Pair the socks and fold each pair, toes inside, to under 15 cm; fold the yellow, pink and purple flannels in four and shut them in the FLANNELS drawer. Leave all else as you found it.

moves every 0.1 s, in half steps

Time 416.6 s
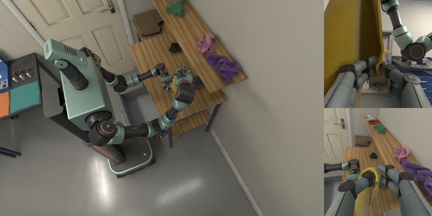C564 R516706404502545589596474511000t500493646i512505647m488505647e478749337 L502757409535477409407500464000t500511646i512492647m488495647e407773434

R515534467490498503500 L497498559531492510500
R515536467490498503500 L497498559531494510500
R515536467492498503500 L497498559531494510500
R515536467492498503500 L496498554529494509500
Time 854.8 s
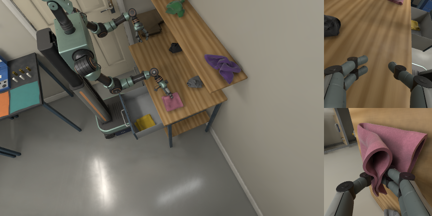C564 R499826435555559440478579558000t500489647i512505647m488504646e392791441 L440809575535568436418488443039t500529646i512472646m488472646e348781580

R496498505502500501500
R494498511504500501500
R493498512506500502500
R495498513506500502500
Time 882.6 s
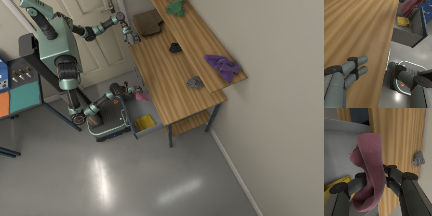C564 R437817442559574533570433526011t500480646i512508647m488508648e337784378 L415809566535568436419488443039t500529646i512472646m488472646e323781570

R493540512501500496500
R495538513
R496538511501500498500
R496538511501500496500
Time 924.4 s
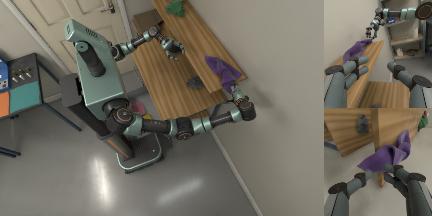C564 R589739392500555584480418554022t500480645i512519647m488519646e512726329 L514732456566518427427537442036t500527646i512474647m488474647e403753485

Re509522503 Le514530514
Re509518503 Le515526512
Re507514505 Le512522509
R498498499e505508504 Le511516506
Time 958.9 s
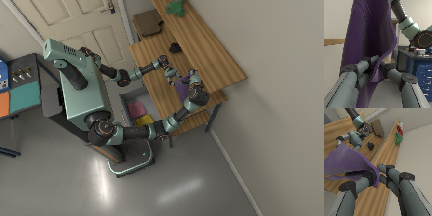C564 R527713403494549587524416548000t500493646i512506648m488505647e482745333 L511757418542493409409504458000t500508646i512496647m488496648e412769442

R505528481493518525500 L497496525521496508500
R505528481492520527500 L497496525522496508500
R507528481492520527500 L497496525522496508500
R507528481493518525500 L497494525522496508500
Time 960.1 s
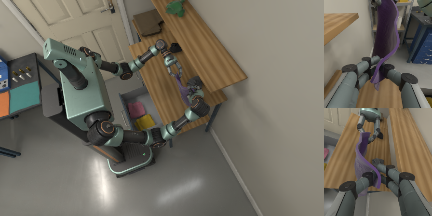C564 R532739394497561579582456537000t500493646i512506648m488505647e476754326 L512757435546544423412509453000t500508646i512496647m488496648e417763453

R504548491492518527500 L501494526523496507500
R504550491492518527500 L503496527523496507500
R504548491493518525500 L503496525522496508500
R504548491493518525500 L502496524522496508500
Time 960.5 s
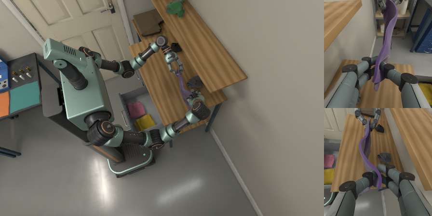C564 R533750392495564576593475528000t500494646i512506648m488505647e473756324 L513757440545558432413512452000t500508646i512496647m488497648e421760454

R504546491493518525500 L502494524521496508500
R500528494494512515500 L501496513513498505500
L499496504
hold
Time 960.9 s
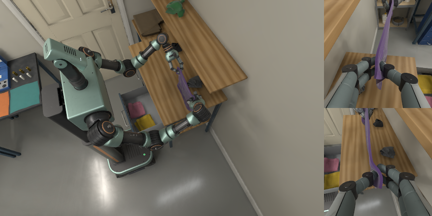C564 R534757391494567574597487520000t500494646i512506648m488505647e472757324 L514757444544566439413513452000t500508646i512496647m488497648e424757454

hold
hold
R498498499
hold
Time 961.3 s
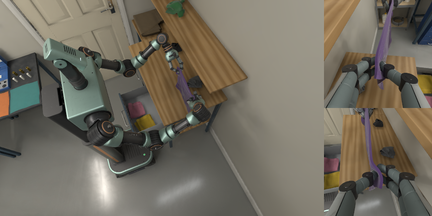C564 R534757391494567574597487520000t500494646i512506648m488505647e472757324 L514756444544566439413513452000t500508646i512496647m488497648e424757454

hold
hold
hold
hold
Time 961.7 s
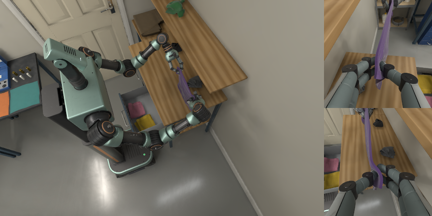C564 R534757391494567574597487520000t500494646i512506648m488505647e472757324 L514756444544566439413513452000t500508646i512496647m488497648e424757454

hold
hold
hold
hold
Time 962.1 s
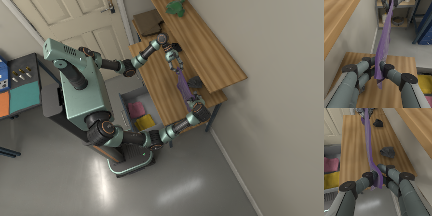C564 R534757391494567574597486520000t500494646i512506648m488505647e472757324 L514756444544566439413513452000t500508646i512496647m488497648e424757454

hold
hold
hold
hold
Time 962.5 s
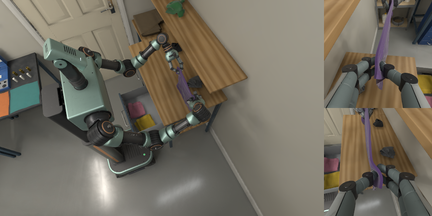C564 R534757391494567574597486520000t500494646i512506648m488505647e472757324 L514756444544566439413513452000t500508646i512496647m488497648e424757454

hold
hold
hold
hold
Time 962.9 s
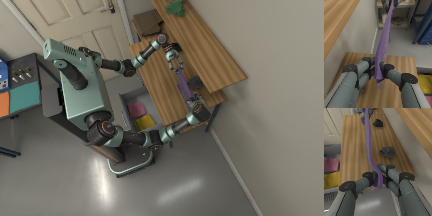C564 R534757391494567574597486520000t500494646i512506648m488505647e472757324 L514756444544566439413513452000t500508646i512496647m488497648e424757454

hold
hold
hold
hold
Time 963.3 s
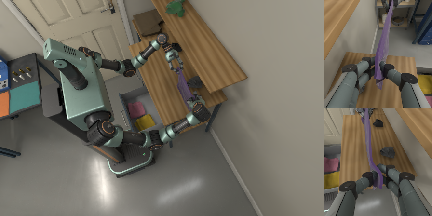C564 R534757391494567574597486520000t500494646i512506648m488505647e472757324 L514756444544566439413513452000t500508646i512496647m488497648e424757454

hold
hold
hold
hold
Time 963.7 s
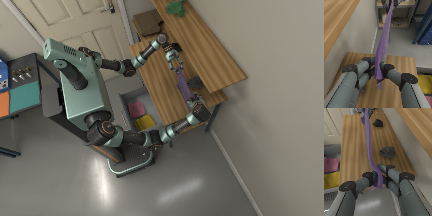C564 R534757391494567574597486520000t500494646i512506648m488505647e472757324 L514756444544566439413513452000t500508646i512496647m488497648e424757454

hold
hold
hold
hold
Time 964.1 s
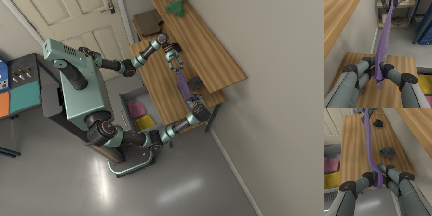C564 R534757391494567574597486520000t500494646i512506648m488505647e472757324 L514756444544566439413513452000t500508646i512496647m488497648e424757454

R498500499 L498500499
R503512499 L503514499
R506526496 L506528496
R508534495 L508536495
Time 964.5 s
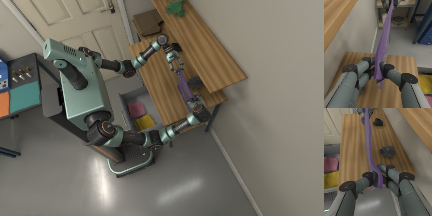C564 R535760391494567574597486520000t500494646i512506648m488505647e471758324 L515760444544566439413513452000t500508646i512496647m488497648e423758453

R508534495 L508536495
R510534495 L510536495
R508534495 L510536497
R508532495 L508534496
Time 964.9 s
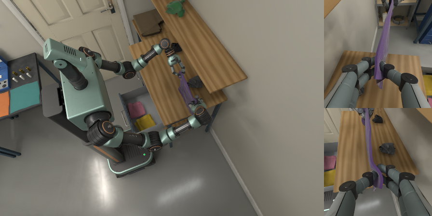C564 R537767390494567574597487520000t500494646i512506648m488505647e471759323 L517768443544566439413513452000t500508646i512496647m488497648e423759451

R507534494 L507534494
R496530492 L496532492
R485528490 L484530492
R478526490 L478526492
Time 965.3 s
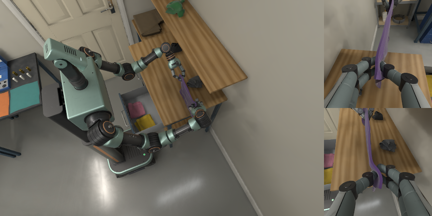C564 R537775388494567574597487520000t500494646i512506648m488505647e468761321 L517775441544566439413513452000t500508646i512496647m488497648e421762449

R476526489 L476524491
R472524489 L472522489
R466520487 L466520487
R463516486 L463518486
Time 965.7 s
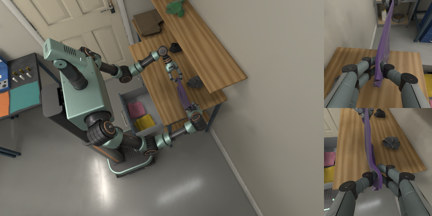C564 R531780386494567574597486520000t500494646i512506648m488505647e463765318 L512780439544566439413513452000t500508646i512496647m488497648e415766447

R463514486 L461516485
R461514485 L459514485
R459510485502500501500 L460510487
R461508485 L460508487
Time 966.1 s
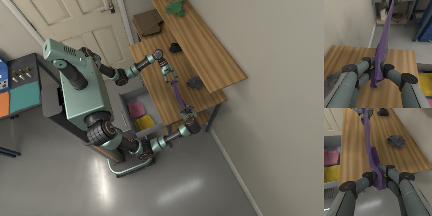C564 R523783383494566575597486520000t500494646i512506648m488505647e456769313 L504784436544566439413514452000t500508646i512496647m488497648e407770445

R463508486 L463508486
R475504493 L476504491
hold
hold
